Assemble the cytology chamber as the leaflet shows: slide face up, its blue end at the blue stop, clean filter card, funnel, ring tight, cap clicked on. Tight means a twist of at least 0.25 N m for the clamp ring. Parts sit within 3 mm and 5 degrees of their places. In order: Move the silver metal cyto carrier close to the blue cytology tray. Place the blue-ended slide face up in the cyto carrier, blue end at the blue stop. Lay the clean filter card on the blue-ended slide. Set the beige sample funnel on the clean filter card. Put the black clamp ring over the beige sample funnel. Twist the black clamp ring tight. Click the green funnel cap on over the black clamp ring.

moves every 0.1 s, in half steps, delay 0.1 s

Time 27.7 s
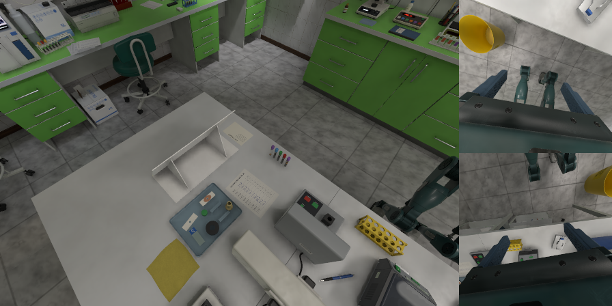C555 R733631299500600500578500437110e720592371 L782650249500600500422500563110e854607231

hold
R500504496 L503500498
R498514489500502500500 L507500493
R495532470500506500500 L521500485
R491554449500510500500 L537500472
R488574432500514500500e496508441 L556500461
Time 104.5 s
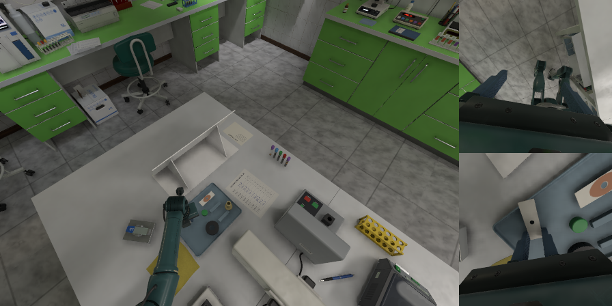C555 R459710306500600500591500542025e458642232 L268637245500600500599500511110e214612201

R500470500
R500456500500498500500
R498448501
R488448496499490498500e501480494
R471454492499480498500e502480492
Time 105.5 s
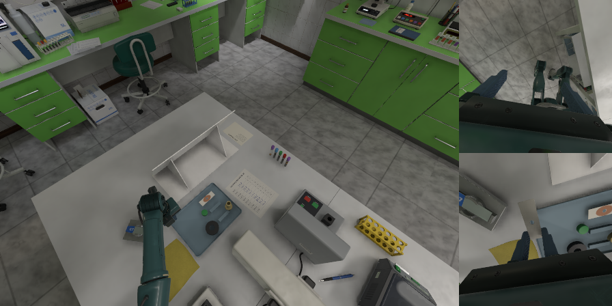C555 R443694301501600500568499574025e460636228 L268637245500600500599500511110e214612201

R405508472498432489500
R425510478499448491500
R447510486499464494500
R466510491500476496500
R478510495501484497500
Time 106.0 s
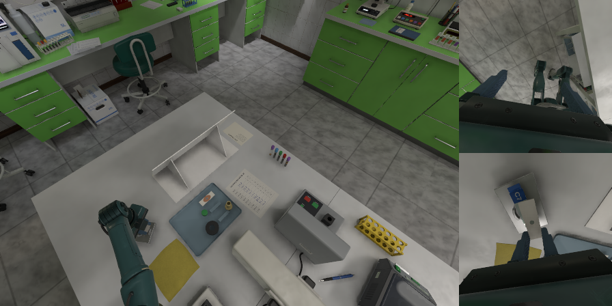C555 R421696295509600502521496598025e457635232 L268637245500600500599500511110e214612201

R489510497500490500500
R494508499
R497504499
R497502499
hold
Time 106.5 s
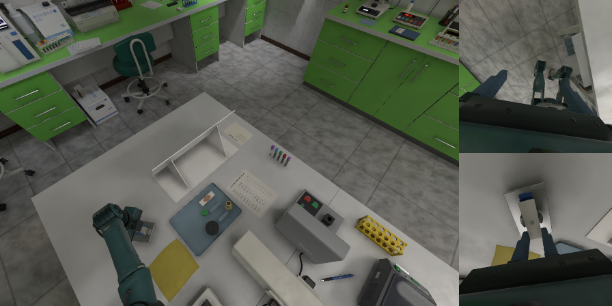C555 R418698294510599502512496599025e456635233 L268637245500600500599500511110e214612201

hold
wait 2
R500502500
R500506500
R502510499499500498500
R502512499e498496501
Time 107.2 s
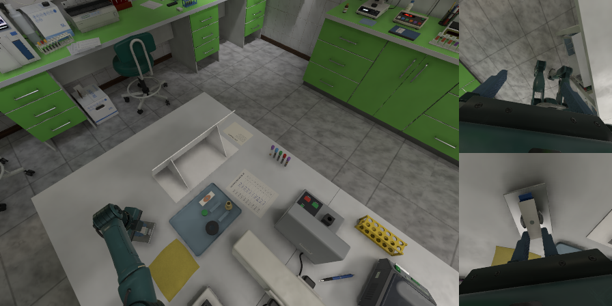C555 R417699294510599502512496599025e456636233 L268637245500600500599500511110e214612201

R500516500
R500514500
R502514499
R502508499
R500504500500500500512
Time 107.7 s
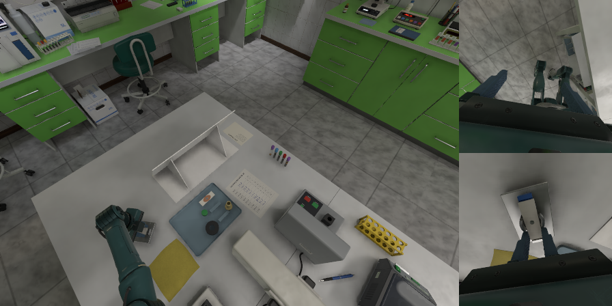C555 R418703294511599502512497599025e456636234 L268637245500600500599500511110e214612201

R500504500
hold
hold
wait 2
R500494500
R500488500502502499500
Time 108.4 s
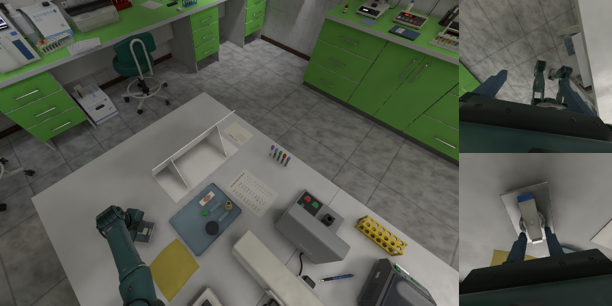C555 R418703294511599502512497599037e456636234 L268637245500600500599500511110e214612201

R504474500503504501500
R513464501502508503503
R532462506504524507500
R553468509506540510500
R577476511510558515500
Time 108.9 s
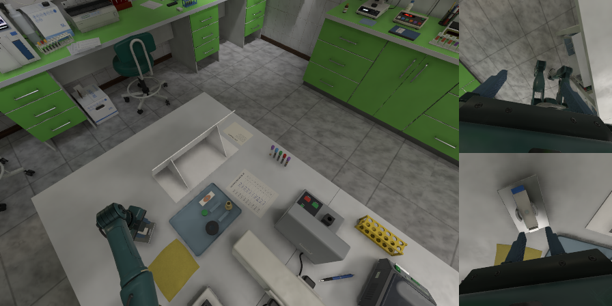C555 R424695295507600504530494595040e459636229 L268637245500600500599500511110e214612201

R596484513510570520500
R604488515513576520500
R605490517513578520500
R605490521515578517500
R607492527516578514500
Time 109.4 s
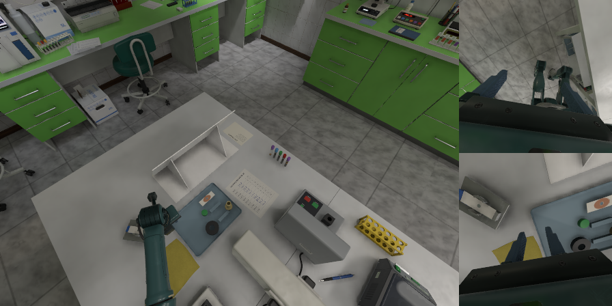C555 R448691299495599514581496559040e465640218 L268637245500600500599500511110e214612201

R606496537520576509500e504500483
R608502544523576502500
R608504548524576497500
R607506551524574497500
R605504550523572495500
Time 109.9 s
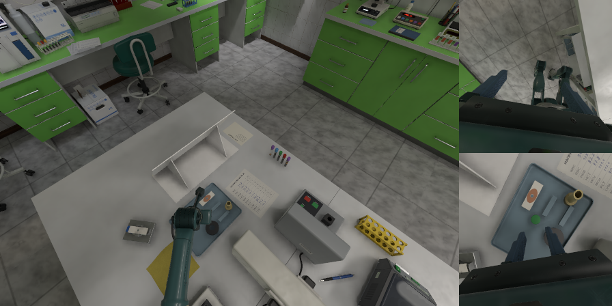C555 R478691309507594533599496489040e466641216 L268637245500600500599500511110e214612201

R599504549523570495500
R578504538518556496500
R554502525513538494500
R535500518508524495500
R522500512506516499500
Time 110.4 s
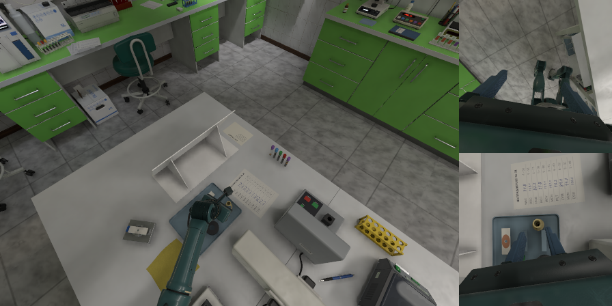C555 R499692319529588539581499442040e462641225 L268637245500600500599500511110e214612201

R513500509504510500500
R508502505502506499500
R505502504
R502500503500502500500
hold
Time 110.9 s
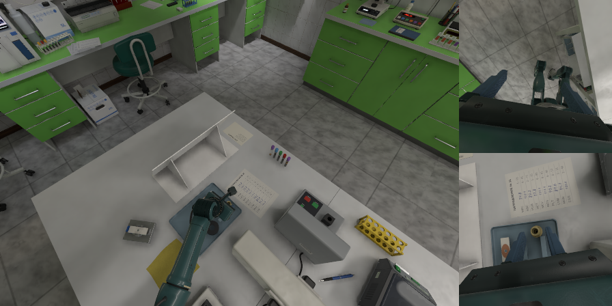C555 R502692320532587539577500436040e460641228 L268637245500600500599500511110e214612201

hold
hold
R500504500
R501510502
R502524503
R501534506499498498500
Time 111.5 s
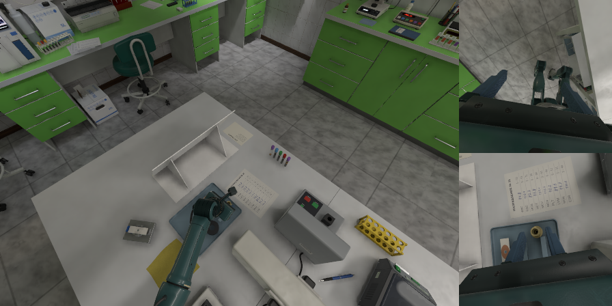C555 R502694321532587538576501435040e460641229 L268637245500600500599500511110e214612201

R503536508
R504534510
R504528507
R505520504
R502512503
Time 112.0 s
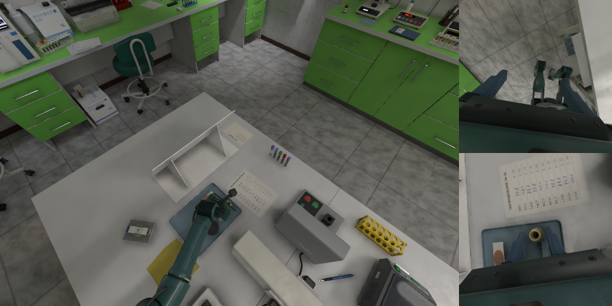C555 R503702323532587538577500436040e458644232 L268637245500600500599500511110e214612201

R501508502
hold
hold
R500500500500500500471
hold
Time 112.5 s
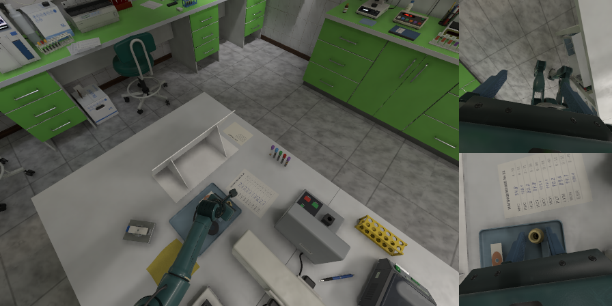C555 R503704323532586538577500436040e457645233 L268637245500600500599500511110e214612201

hold
hold
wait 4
R500498500
R500492500e499492498
R496478498e504486495
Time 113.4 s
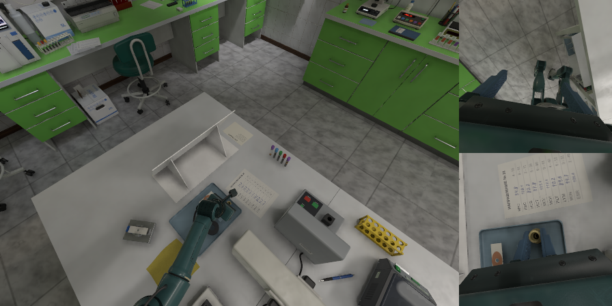C555 R503703323532586538577499436020e457644233 L268637245500600500599500511110e214612201

R490466495e508480483
R470460486500496500500
R448460478500490500500
R423466468500486500500
R403476462500484500500
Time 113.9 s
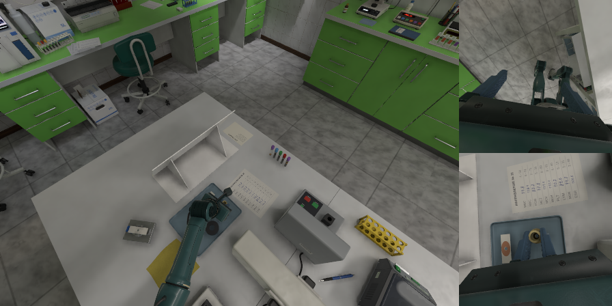C555 R497695320531586539579499439020e461640226 L268637245500600500599500511110e214612201

R392482456500482500500
R388484457498482501500
R388484457499480503500
R386486458499480503500
R384492462498480501500
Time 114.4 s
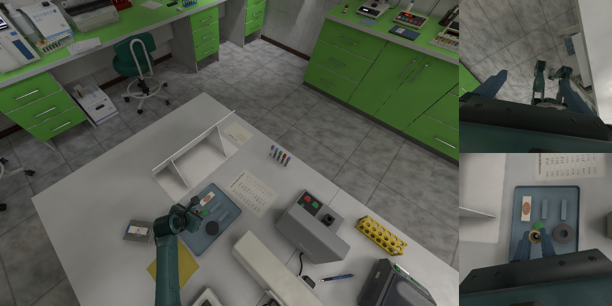C555 R466690308524586545589500454020e468644209 L268637245500600500599500511110e214612201

R381496468498480501500
R380500474498480501500
R376502476498480501500
R377504478498480501500e489480531
R383504479498482501500e487476539
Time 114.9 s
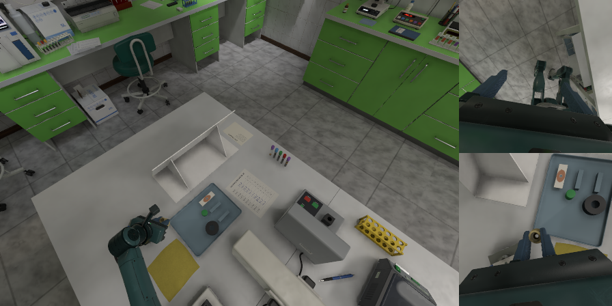C555 R437689301516586548595499469020e468644211 L268637245500600500599500511110e214612201

R404504482501484502500e485476536
R428510486498488501500e487484532
R451510490498492501500e492492521
R467512492498494501500e492494517
R481510496
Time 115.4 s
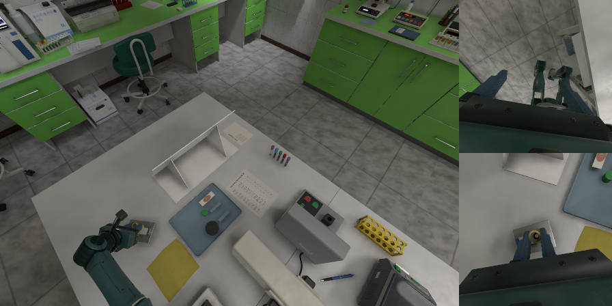C555 R414690296510587549598499481020e464639219 L268637245500600500599500511110e214612201

R490508499500498500500
hold
R500502500
R500502500
hold
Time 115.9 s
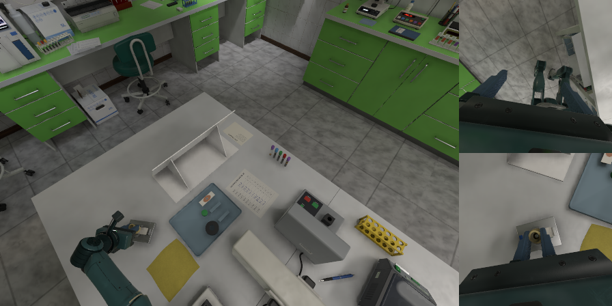C555 R411692296509587549599499483020e464638221 L268637245500600500599500511110e214612201

hold
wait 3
R500502500501500502500
R500506500
R500510500
R500512500
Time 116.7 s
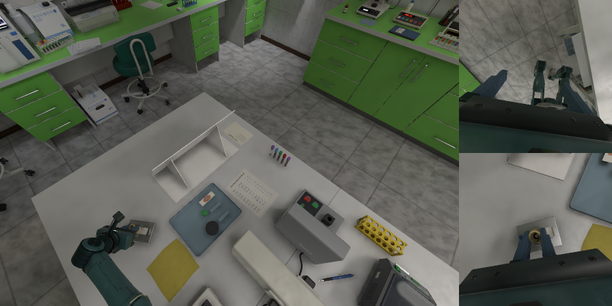C555 R411693296508587549599500483020e464639221 L268637245500600500599500511110e214612201

R500512500
R499510498
R499508498
R500506500500500500521
R500502500
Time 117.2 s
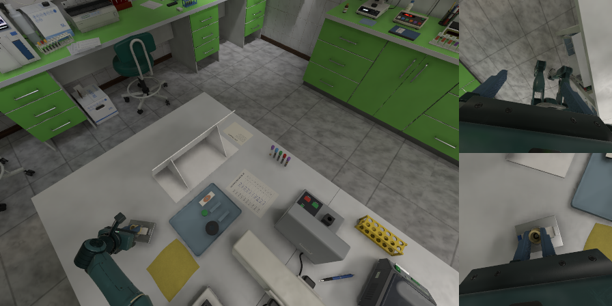C555 R411696296509586550599500483020e464639221 L268637245500600500599500511110e214612201

hold
hold
hold
hold
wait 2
R500494500500500500532
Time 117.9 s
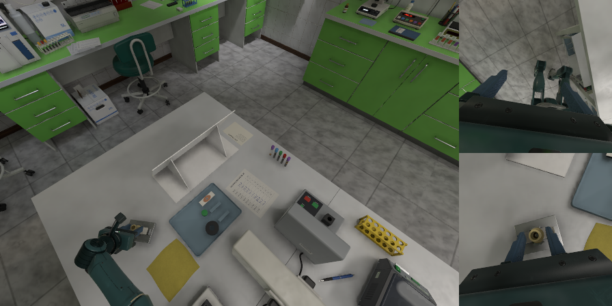C555 R411696296509587549599500483041e464639221 L268637245500600500599500511110e214612201

R499486498
R500470496
R504456495500498500500
R518452496494488499500
R537458498488478496500
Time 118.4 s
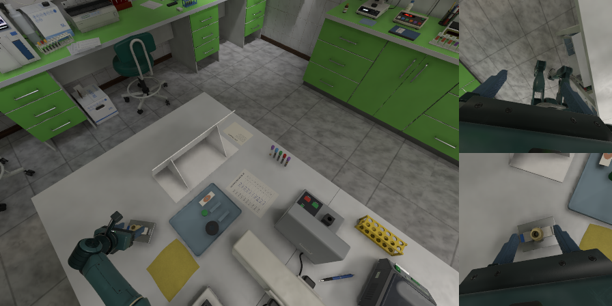C555 R413687295507587548599499487073e465639218 L268637245500600500599500511110e214612201

R565474502480462494500
R590488505472446494500
R607498506467436492500
R614504504466432491500
R614512504470430490500
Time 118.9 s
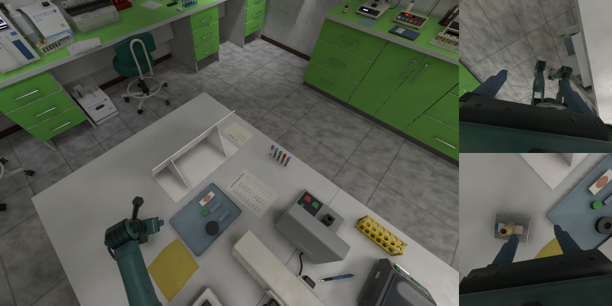C555 R434684296495596528595497530073e467641212 L268637245500600500599500511110e214612201

R615516506475430490500e490486525
R616526508483430487500e489486531
R615532511489432486500e488490529
R617538509492432486500
R611538511493434488500
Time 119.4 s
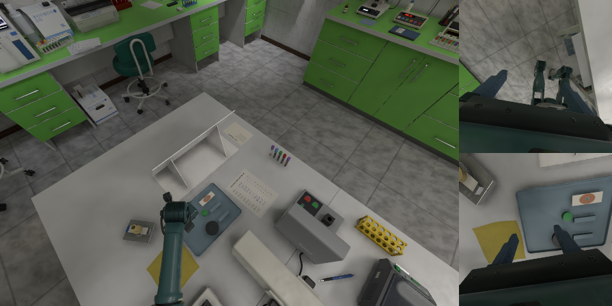C555 R468691298494600505553499585073e464638220 L268637245500600500599500511110e214612201

R591532509495448489500
R565524506496462490500
R545516505497474492500
R531510504500482496500
R518506503501488497500
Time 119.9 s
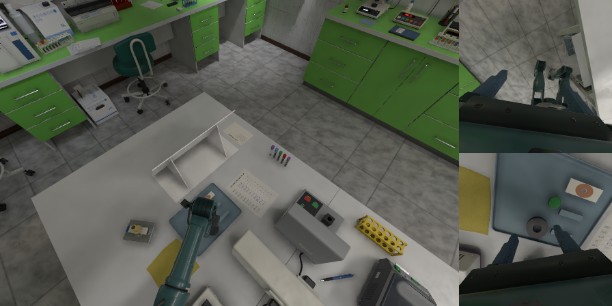C555 R484696299499600500523500597073e460639227 L268637245500600500599500511110e214612201

R508504502499494498500
R504502502499498498500
hold
hold
R500500500
hold
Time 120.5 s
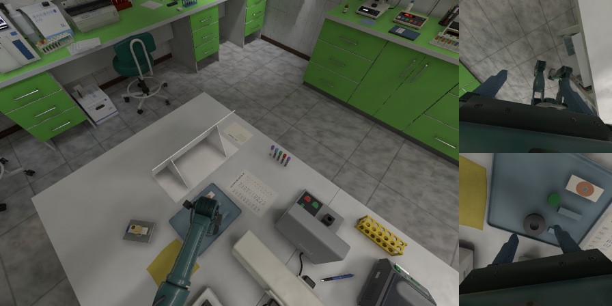C555 R485697300500600500519500598073e459639229 L268637245500600500599500511110e214612201

hold
R502504499
R501508497
R501518497
R499528498
R498538497
R498542497
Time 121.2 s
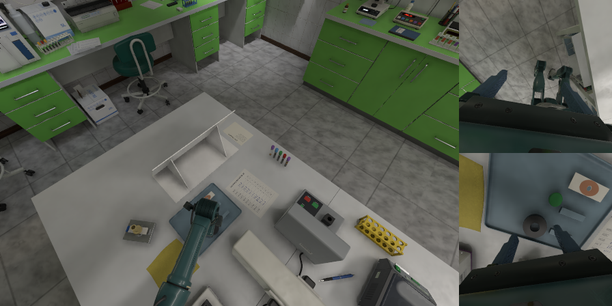C555 R486700299500600500519500598073e460641229 L268637245500600500599500511110e214612201

R501538497
R500528500
R501516502
R500506500
R500502500
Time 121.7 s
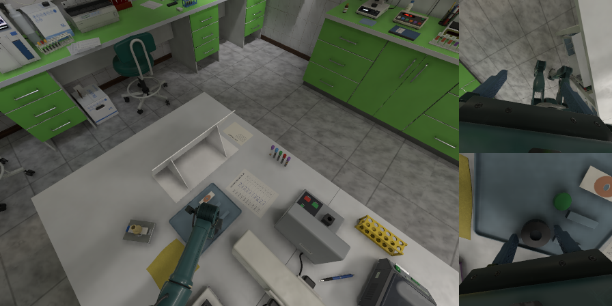C555 R485709299500600500519500598073e460643229 L268637245500600500599500511110e214612201

hold
R500500500500500500473
hold
R500500500
hold
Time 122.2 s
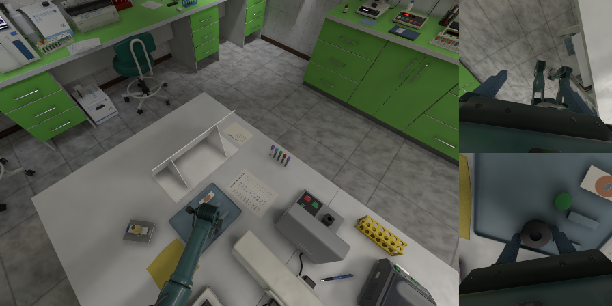C555 R485709299500600500519500598058e460643229 L268637245500600500599500511110e214612201

hold
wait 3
R500494500
R498486501
R496472500499496498500
R487458501499490498500
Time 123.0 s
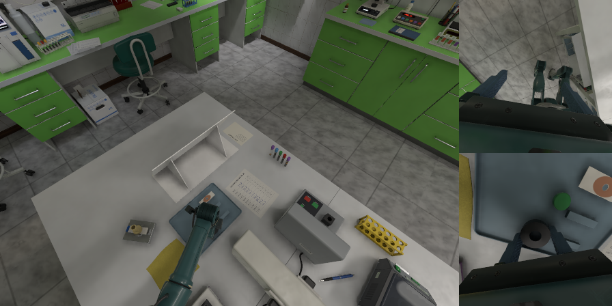C555 R485708299500600500519500598055e460643229 L268637245500600500599500511110e214612201

R463452504500472500500
R438452506500452500500e506478487
R414456506498434501500
R398462507498420501500
R391466507498414501500
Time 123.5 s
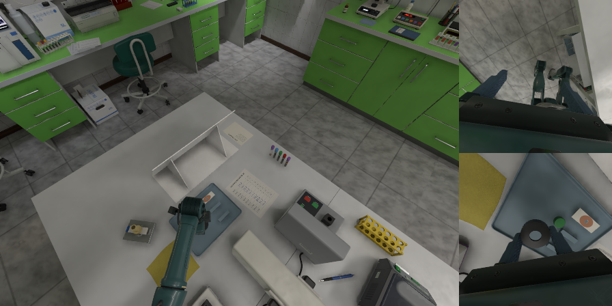C555 R473696300501600500485500599055e461638226 L268637245500600500599500511110e214612201

R388468506499414503500
R387472507499412503500
R385480508498410501500e483482525
R383490509498410501500e477480531
R385496508498410501500e473484536
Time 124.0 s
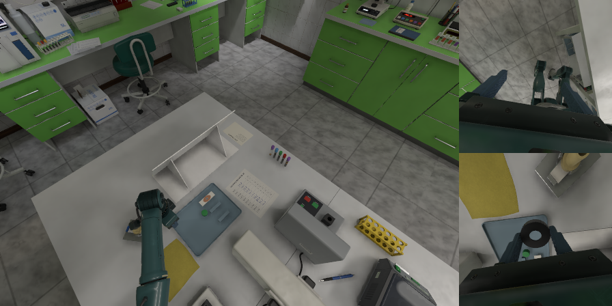C555 R443688302501600500417501556055e459635229 L268637245500600500599500511110e214612201

R387500507500412500500e471490540
R391500507501416502500e469488538
R416500505499434503500
R444500504498456501500
R464500503500472500500
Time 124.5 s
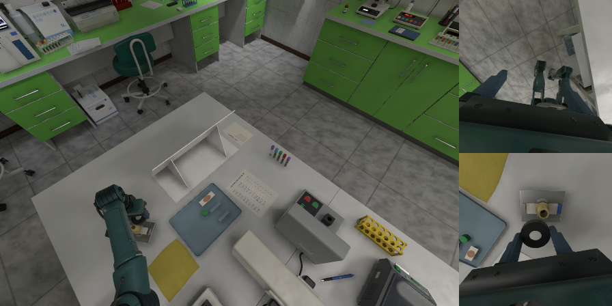C555 R414688304501600500402500482055e451631239 L268637245500600500599500511110e214612201

R475500502501480502500
R486500500501488502500
R491500501500494500500
hold
R498500501500498500500
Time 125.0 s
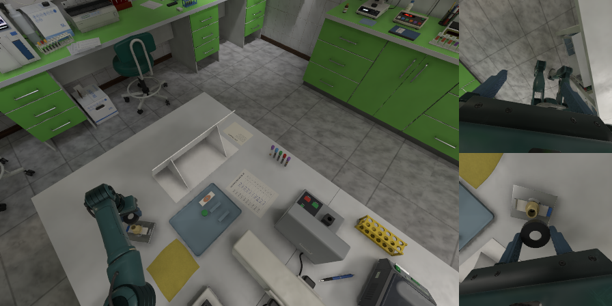C555 R408688305500600500406500465055e448631242 L268637245500600500599500511110e214612201

hold
hold
hold
R501500494
R503500489
R508498479
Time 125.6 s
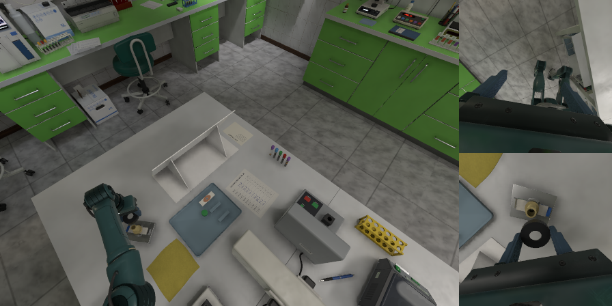C555 R408688304500600500406500465055e449631241 L268637245500600500599500511110e214612201

R513498468
R514500463
R512504466
R508508479
R504516491
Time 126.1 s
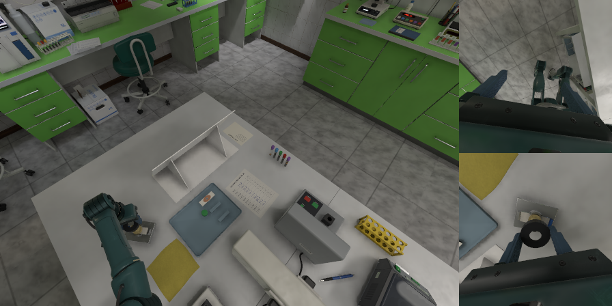C555 R410688296500600500406500465055e454633235 L268637245500600500599500511110e214612201

R502526496
R502532499
R499534498
R499534498
R500528500e498504504
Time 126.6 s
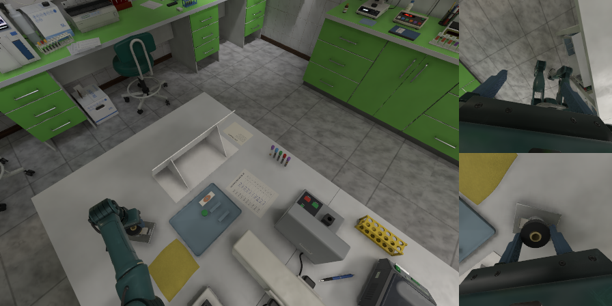C555 R411696295500600500406500465055e455636235 L268637245500600500599500511110e214612201

R500520500e498498501
R498510501
R500506500
hold
hold
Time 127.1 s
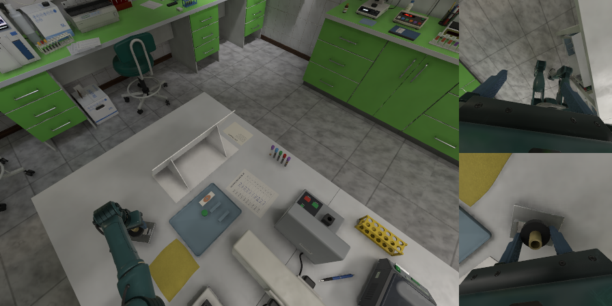C555 R411700295500600500406500465055e455636235 L268637245500600500599500511110e214612201

R500502500500528500500
R500502500500558500500
R500502500500584500500
R500502500500604500500
R500502500500614500500e497490502
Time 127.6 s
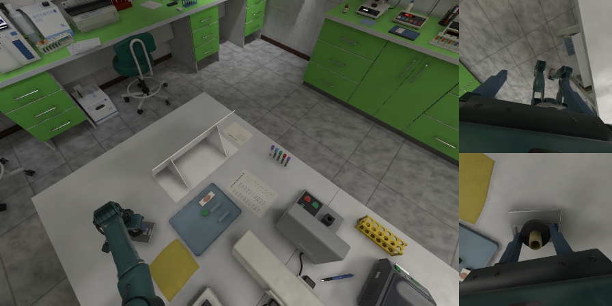C555 R411700295500600500400500502055e455636235 L268637245500600500599500511110e214612201

R500502500500616500500
R500502500500616500500
R500502500500614500500
R500502500500614500500
R498502501500616500500e498494501
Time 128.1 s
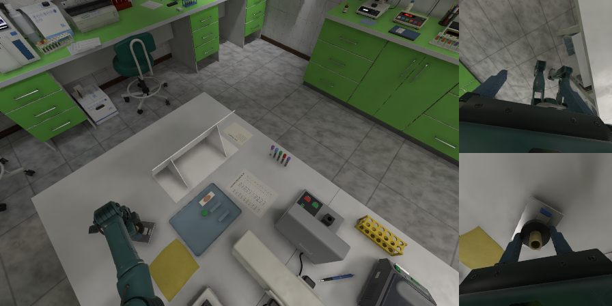C555 R411700295500600500453500589055e455635235 L268637245500600500599500511110e214612201

R498502501500616500500
R498502501500614500500
R498502501500614500500e497494502
R498502501500616500500
R498502501500616500500
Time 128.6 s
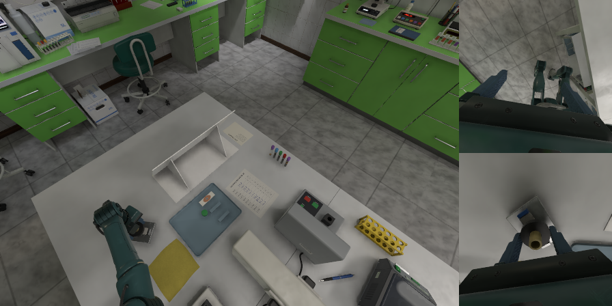C555 R411700295500600500555500583055e455634235 L268637245500600500599500511110e214612201

R498502501500616500500
R499502503500616500500e498494501
R499502503500614500500
R499502503500614500500
R501502502500616500500e499490498
